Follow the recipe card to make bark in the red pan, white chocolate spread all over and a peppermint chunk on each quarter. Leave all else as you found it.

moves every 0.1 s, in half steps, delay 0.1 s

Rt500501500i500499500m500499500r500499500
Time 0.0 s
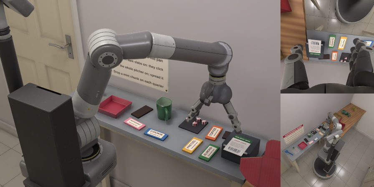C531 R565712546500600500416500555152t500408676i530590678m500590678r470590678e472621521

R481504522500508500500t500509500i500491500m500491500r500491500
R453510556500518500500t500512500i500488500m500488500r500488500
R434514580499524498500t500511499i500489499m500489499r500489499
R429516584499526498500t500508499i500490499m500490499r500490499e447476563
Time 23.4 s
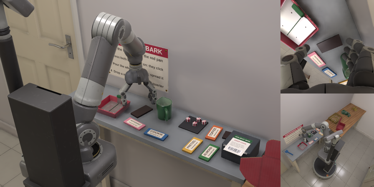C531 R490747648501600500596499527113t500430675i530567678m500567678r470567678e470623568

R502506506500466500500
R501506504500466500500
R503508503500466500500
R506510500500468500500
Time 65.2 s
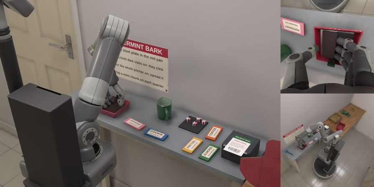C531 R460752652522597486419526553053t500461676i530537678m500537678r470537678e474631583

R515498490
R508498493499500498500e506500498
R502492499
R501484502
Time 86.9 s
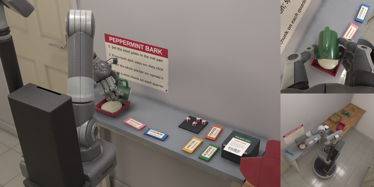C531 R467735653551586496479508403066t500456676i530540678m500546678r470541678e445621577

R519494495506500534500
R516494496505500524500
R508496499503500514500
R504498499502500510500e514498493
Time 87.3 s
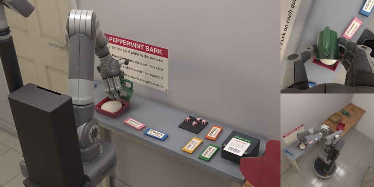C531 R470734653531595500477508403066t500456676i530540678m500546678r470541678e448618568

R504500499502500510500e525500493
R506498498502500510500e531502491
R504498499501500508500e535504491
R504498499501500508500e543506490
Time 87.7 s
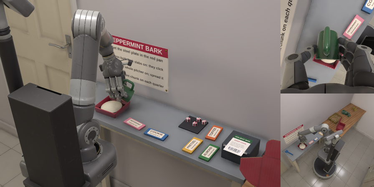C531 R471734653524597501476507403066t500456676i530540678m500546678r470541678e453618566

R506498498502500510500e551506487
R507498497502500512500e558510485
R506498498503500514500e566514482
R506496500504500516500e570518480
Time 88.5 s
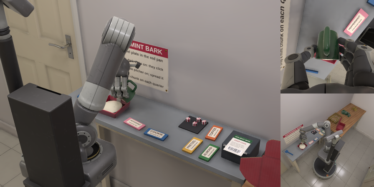C531 R473734652504600506475506403066t500456676i530540678m500546678r470541678e480625559

R521498492505510526500e607568462
R531504486506522521500e569546457
R533506481504530518500e537524452
R537506478506532517500e523516449
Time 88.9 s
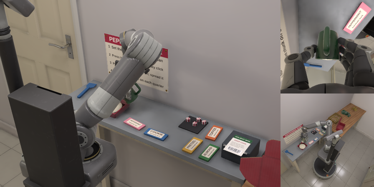C531 R478734650486598511463505407066t500456676i530540678m500546678r470541678e501637550

R538508477506532517500
R537506478508532516500
R537506478507532514500
R536508476509532514500
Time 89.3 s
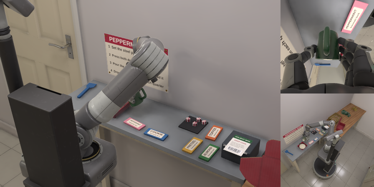C531 R486736645478595521441504420066t500456676i530540678m500546678r470541678e506641538

R537508478512532515500
R537506478511532513500
R535506478511532513500
R535506478513530512500
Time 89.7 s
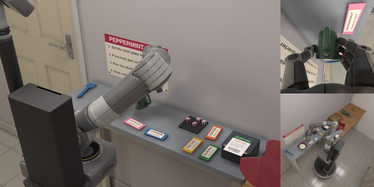C531 R494738641475590535422503438066t500456676i530540678m500546678r470541678e507644524

R536508476514530510500
R536508476514532510500
R532506477514532510500
R534506477515532507500
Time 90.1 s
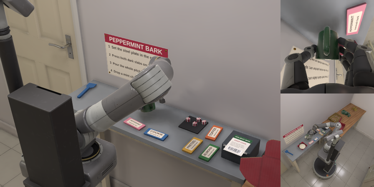C531 R502739636478584551409501459066t500456676i530540678m500546678r470541678e506648510

R534508477517532506500
R532508477517532506500
R533508479517532504500e466488466
R531510480516532503500e466482477
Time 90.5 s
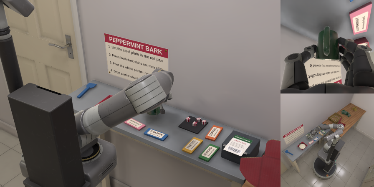C531 R510741632489575565401500483066t500456676i530540678m500546678r470541678e501649499

R523520483511524502500e481490488
R515536490507512502500e501500504
R507536497
R500526500t500524494m500484497r500488498
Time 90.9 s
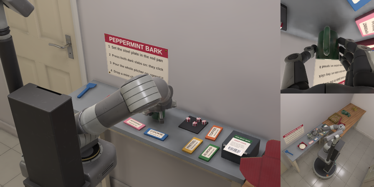C531 R514747629498569572400500498066t500456676i530540678m500546679r470541678e498648496

R499514498t500512498i500495499m500492499r500494499
Rt500499500i500501500m500500501r500500501
Rt500498500i500502500m500502500r500502500
Rt500497500i500503500m500503500r500503500
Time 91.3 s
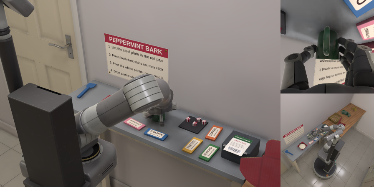C531 R514750629498569572400500498069t500455676i530541678m500547679r470543678e499648497

Rt500497500i500504500m500504500r500504500
Rt500491500i500510500m500508500r500508500
Rt500491500i500510500m500506500r500509500
Rm500502499
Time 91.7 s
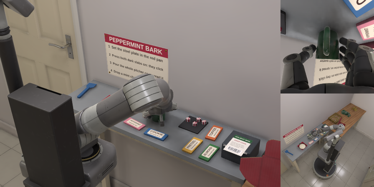C531 R514750629498570572400500497081t500449676i530548678m500553679r470549678e499648498

hold
hold
hold
R499464492
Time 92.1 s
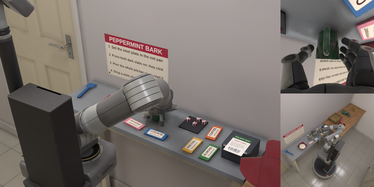C531 R514750629498570572400500497086t500444676i530553678m500553678r470553678e499648498

R498430484
R491418482
R483420496500500500500t500505500i500496500m500496500r500496500
R465424515494504500500t500512500i500488500m500488500r500488500
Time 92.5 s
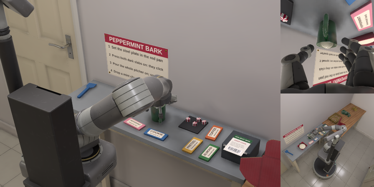C531 R513735626499570572400500498086t500444676i530553678m500553678r470553678e492647490

R444430532485508501500t500512500i500488500m500488500
R426444549483510500500t500512500i500488500m500488500r500488500
R423456557483508500500t500512500i500488500m500488500r500488500
R419468558484508502500t500512500i500488500m500488500r500488500e464448575
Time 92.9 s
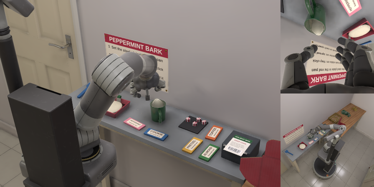C531 R500721634503577563400501504059t500457676i530539678m500540678r470540678e478632499

R417478559484508502500t500512500i500488500m500488500r500487500e484466572
R417486559484508502500t500511500i500495500m500494500r500494500e493474577
R416492561484508504500t500505500i500495500m500495500r500494500e497478582
R418496561486508503500t500505500i500496500m500496500e484476589
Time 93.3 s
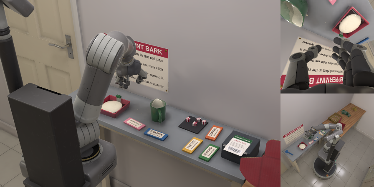C531 R482717647506585552401500511034t500470676i530528678m500528678r470528678e472622516

R421498557486508503500t500504499i500496499m500497499r500496499
R431500549488508502500t500502500i500499500m500499500
R441500543490506502500t500507498i500497499m500496499r500495499
R448500539490504502500t500501500i500499500m500500501r500499500
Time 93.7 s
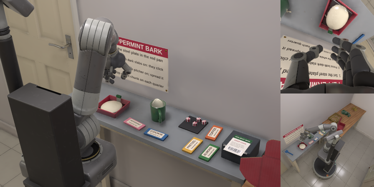C531 R465717659508590542402500518028t500474675i530524678m500525678r470524678e464617536

R459500528493504503500t500499500i500500501r500501500
R475498518496502501500i500501501e455494528
R487498511498500501500t500498501e465496520
R485500512496502501500e479500518
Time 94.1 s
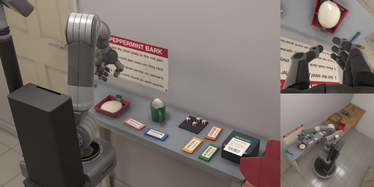C531 R458717664508592537402500520027t500474675i530524678m500525679r470524678e451614547

R483500513e487502518
R483498511498502501500e499500513
R485498510498502501500e514502514
R485500512496500501500e522504518
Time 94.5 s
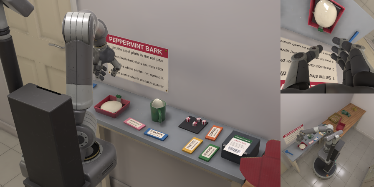C531 R454717667508593535402500522028t500474676i530524678m500525679r470524678e448614551

R485502512496500501500e523506517
R485500512498502501500
R478500517496504501500
R461504527492504501500e555520550
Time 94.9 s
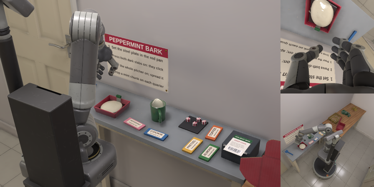C531 R451717669507594533403500523028t500473676i530524678m500525679r470524678e453615554

R451508535490506502500e566530569
R449510540488506502500e560538580
R441518543489506504500e550546594
R437530547487508505500e527550601
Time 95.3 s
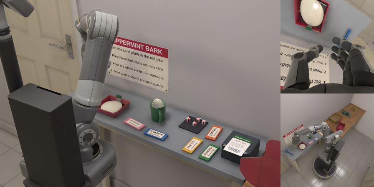C531 R440719677507597524404500527028t500474676i530524678m500525679r470524678e466622569

R437544547484510504500e503552606
R434556546485510506500
R440568544485508506500
R446574539485508506500
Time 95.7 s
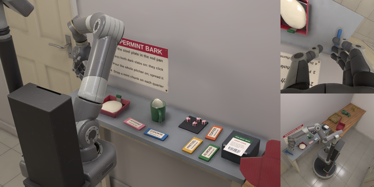C531 R425730687505599512406500534028t500474676i530524678m500525679r470524678e468634592

R451570535488508507500
R460560530489506506500
R472544521493504505500
R482528513497504503500
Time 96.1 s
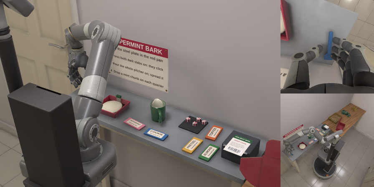C531 R415745695501600501408501539028t500474676i530524678m500525679r470524678e463647610

R491512505
R497504503500500500500
hold
hold
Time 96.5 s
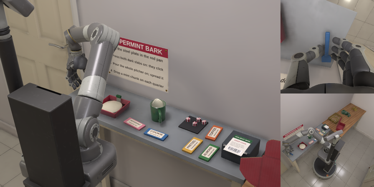C531 R413747696500600500408500540028t500474676i530524678m500525679r470524678e461651614

hold
hold
hold
R500524500
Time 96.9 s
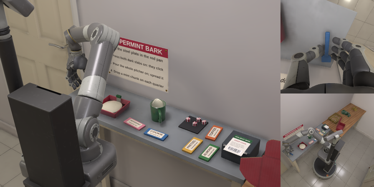C531 R413747696500600500408500540028t500474676i530524678m500525679r470524678e461651614

R500546500e511522513
R500544500
R500528500
R499520498501500504500
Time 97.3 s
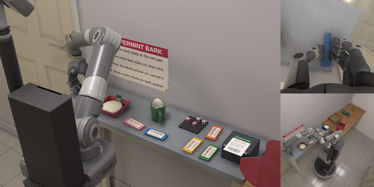C531 R413755696500600500408500540028t500474676i530524678m500525679r470524678e462655616

R500518500502500506500
R502512499
hold
Rt500505500i500494499m500494499r500496500
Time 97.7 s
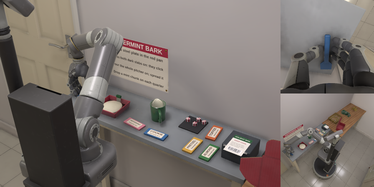C531 R413758696498600501408498540027t500474676i530524678m500525679r470524678e464656617

Ri500494500
Rm500494500
Rt500505500i500495500m500495500r500496500
Rt500505500i500494500m500495500r500496501
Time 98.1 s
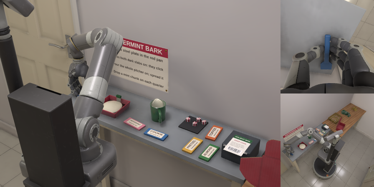C531 R414758696498600501408498540018t500477676i530519678m500519678r470520678e464656617

Rt500505500i500494500m500495500r500496501
Rt500500499i500499500m500500499r500495500
R500504500t500506498i500497499m500497499r500497499
R500504500t500516494i500492497m500492497r500493497
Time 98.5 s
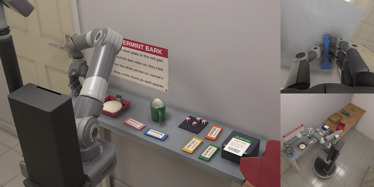C531 R413758696498600501408498540016t500478676i530515679m500516678r470517679e464656617

Rt500525489i500487494m500487495r500489495
Rt500527488i500486494m500486495r500488495
Ri500486494r500487495
Rt500526488
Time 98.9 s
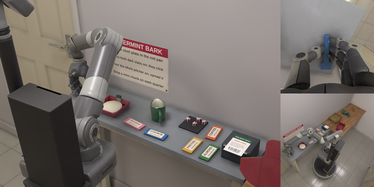C531 R414758696498600501408498540012t500480675i530514678m500515678r470516678e464656617

hold
hold
R500482500
R501462497500498500500
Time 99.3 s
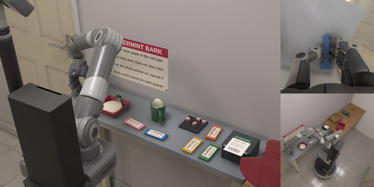C531 R414758696498600501408498540012t500480675i530514678m500515678r470516678e464656617

R507448491496492501500
R516446485491484504500
R526446479485476506500
R531446474481472505500
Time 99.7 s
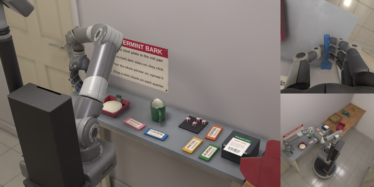C531 R416747694496600496405498532012t500480675i530514678m500515678r470516678e465652614

R530448472480470503500
R532450471480468503500
R536454470479468501500
R537460467478470500500e496502501
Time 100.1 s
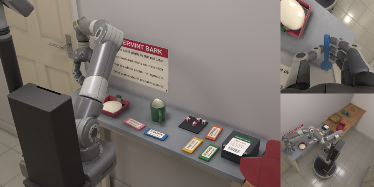C531 R423735687496598481400498509012t500480675i530514678m500515678r470516678e466650612

R536468465480470499500
R540474464480468497500
R540480459479468495500
R541488457479468495500
